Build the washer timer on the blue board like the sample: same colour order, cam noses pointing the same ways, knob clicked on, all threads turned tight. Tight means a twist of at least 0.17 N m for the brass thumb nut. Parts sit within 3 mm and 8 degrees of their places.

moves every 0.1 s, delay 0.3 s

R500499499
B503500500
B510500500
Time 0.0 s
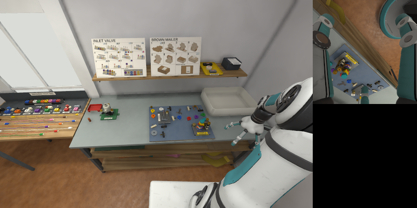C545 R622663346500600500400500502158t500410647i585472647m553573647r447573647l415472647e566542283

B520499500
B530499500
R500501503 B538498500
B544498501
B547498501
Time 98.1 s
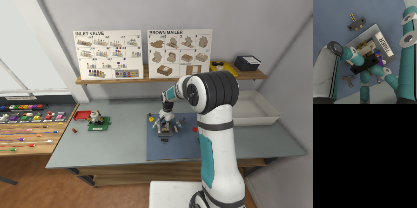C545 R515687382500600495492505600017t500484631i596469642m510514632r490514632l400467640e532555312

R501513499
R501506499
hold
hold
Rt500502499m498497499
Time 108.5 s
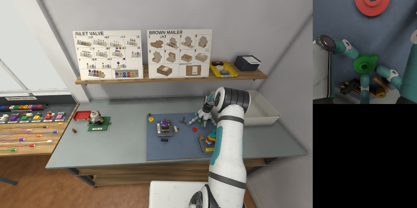C545 R591715408500600500505500600044t500471633i613464629m517524633r482524633l388464630e568585334

Rt500503498i498500502m498498498r501498498l500500499
Rt500506496i494502505m497496497r502497497l503501502
Rm497496497l506502505
R500494499i494502505r503497498l506502505
R500488499i494502505l505502504
R499481499500501501500i494502505l504501503
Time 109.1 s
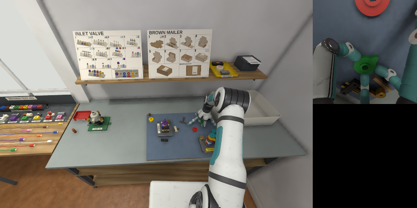C545 R591715408500600500505500600036t500476633i611464631m516522633r484522633l392465633e568585334

R497474499500502501500i494502504
R489464498500503500500i494502504
R479457495500505500500i493502504
R467459493500508500500i493502504
R457466492500509500500
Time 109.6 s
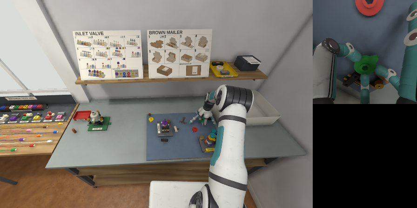C545 R591708408500600500507500600036t500476632i602467638m515522633r484522633l400468640e567581332

R451475491499510500500i495502503
R449480490499510500500
R448484490500510500500
R447487490500511501500
R446490489500511501500
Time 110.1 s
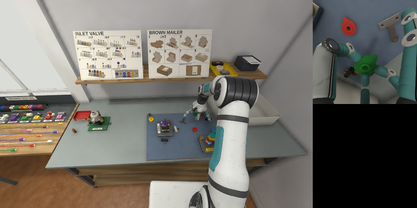C545 R569688404500600500523500597036t500476632i592470644m515522632r485522633l400467640e554564322

R446493489500511501500
R446494490500510500500
R446495490500509500500
R448497489499508501500
R453498490500506501500
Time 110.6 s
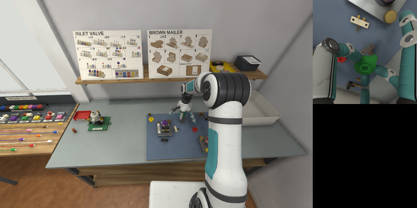C545 R540683399500600500542499591036t500476632i591471645m515522632r485522633l400467640e541558317

R464498493500504501500
R476498495500503501500t500504498i499500500m498497498r502496498
R489498497t500503499i500500499m499497499r501497499
R497499499i501499499l499500499
Rt500503498i503499499r502497498l498500499
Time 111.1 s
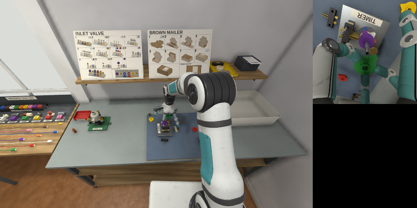C545 R517682395501600500552500585036t500476632i591471645m515522632r485522633l400467640e533557315

R501499499i503499499
hold
hold
R502499499
hold
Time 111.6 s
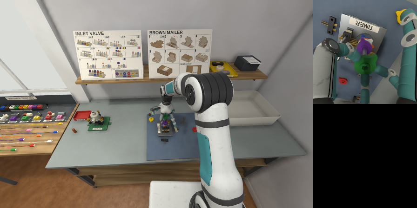C545 R514681394500600500553500585036t500476633i593470644m516522633r485522632l401468641e532557315

R502499499
hold
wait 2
R500500498500504501500
R500502498500507501500
R500504498500506501500m497498498r501497499
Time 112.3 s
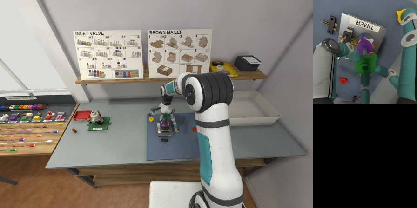C545 R514681394500600500553500585036t500476633i593470643m516522633r485522632l400468640e532557315

R500505498500504501500
R501506498
R501506499
R501503499
hold
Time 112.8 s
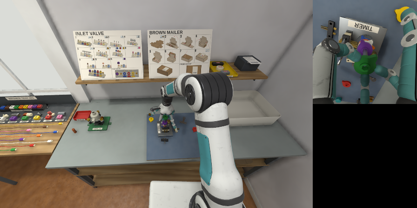C545 R513683394498600500560501580036t500476633i593470643m515522632r484522633l400468640e532558315

hold
R501510499
R501522499
R501526499
R501522499
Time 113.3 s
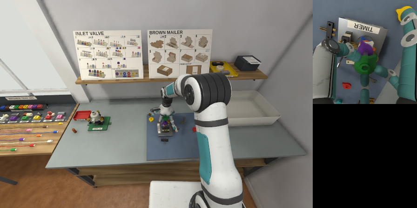C545 R513685394498600500560501580036t500476633i593470643m515522632r484522633l400468640e532559316

R501512498m499497499
hold
Rr502498498
hold
Rm499498499r501498499
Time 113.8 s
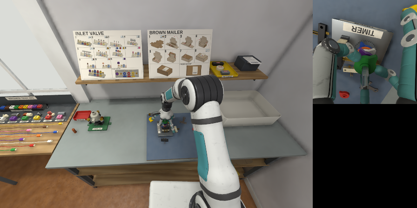C545 R514696394498600500560501580036t500476632i593470643m515522632r484522633l400468640e531564321

Rt500501500m499499500r500499500l499500500
R501498499t500499500m500501500r499500500
Rr499500500
R501496499t500499500m501501500r499501500
R501487499t500499500l501500501
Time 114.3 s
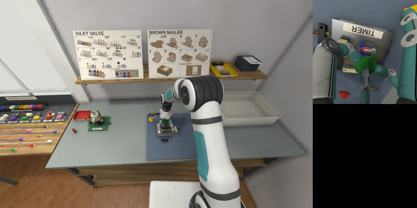C545 R514696394498600500560501580037t500476633i593470643m516523633r484523633l400468640e531563321

R503477499t500497500m502502500r498502500l500500501
R515473501t500496500i504499498r499502500l498499499
R529477503500499500500i511496493m501500500r499501500l493497495
R543488505500497499500t500498500i513496491l495498496
R551499506500495498500i511496492l495498496
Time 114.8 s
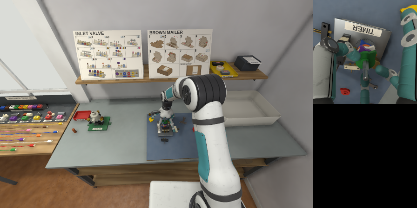C545 R514691394498600500560501580040t500474633i593470643m517524633r483524633l399468640e532561319

R553506506501489496500i510497492l496499497
R551509506501483494500i507498494
R548513505500480493500l496499496
R545518505500479492500i503499497
R538525504500480492500l496499497
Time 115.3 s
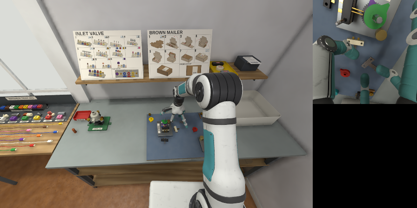C545 R536687397501600500553499585044t500470633i608465634m518524633r482525633l394466635e541559318

R529530503499483494500l494498495
R517527501499489496500
R508521500500494497500l496498496
R503511499501497498500l498499498
R501503499
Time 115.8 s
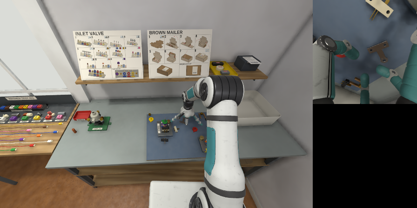C545 R559700400513599502517496599044t500470633i613463629m518524633r482525633l390465632e547567326

hold
hold
R500507500
R500514500
R501515500
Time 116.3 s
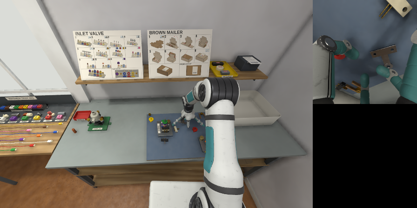C545 R560704400516599503513495599044t500470633i613463629m518524633r482525633l387463629e547569327

R501512499
R501506498
R502501497
R505499494
R507499491
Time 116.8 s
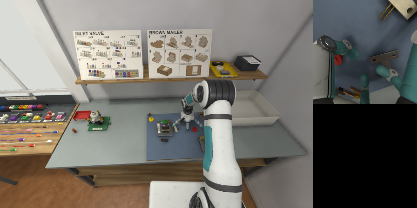C545 R560710400516599503513495599044t500470633i613463629m518524633r482525633l387463629e547573330

R509499489
R510499488
R510499487
R511499487
R511499487
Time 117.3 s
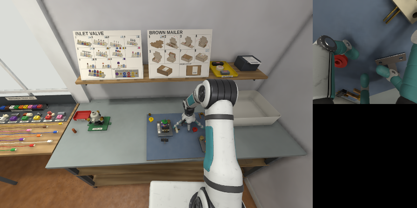C545 R563711397516599503513495599044t500470633i613463629m518524633r482525633l387463629e549571329

R511499487
R510499487
R511500487
R511499487
R510499487
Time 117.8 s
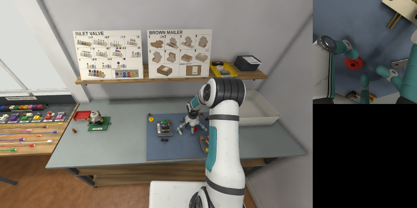C545 R568711391515599503513495599044t500470633i613463629m518524633r482525633l387463629e552568326

R509499488
R508500490
R505499494
hold
hold
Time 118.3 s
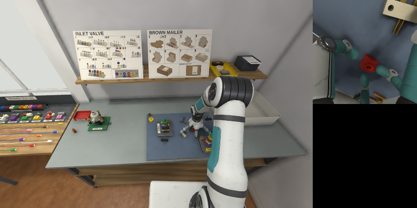C545 R573711384515599503513495599044t500470633i613463629m518524633r482525633l387463629e554566324

hold
hold
hold
R500500500
hold
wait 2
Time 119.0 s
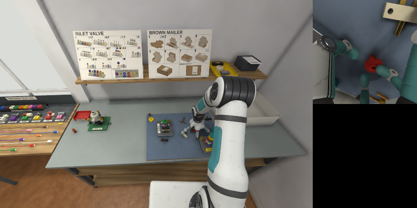C545 R574711383516599503513495599044t500470633i613463629m518524633r482525633l387463629e555565323

R498489502500496500500
R496481507500490501500
R492482517500480501500
R488490524500473500500
R488495524500476499500
